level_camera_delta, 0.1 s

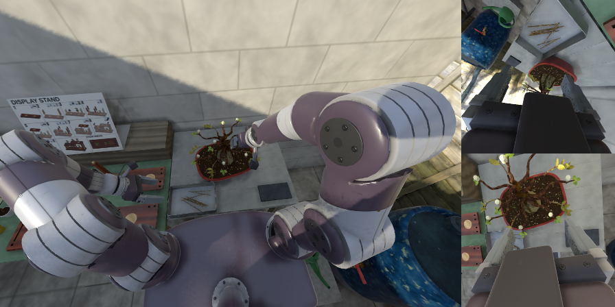R 58 532 401, -16 87 47, 98 8 18, 94. L -306 663 258, 62 77 18, -52 23 82, 94. Base. Camera 889, 0 83 55, 100 0 0

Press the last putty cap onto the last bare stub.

R502500501500500499500 L500500500500500500501 B500500500
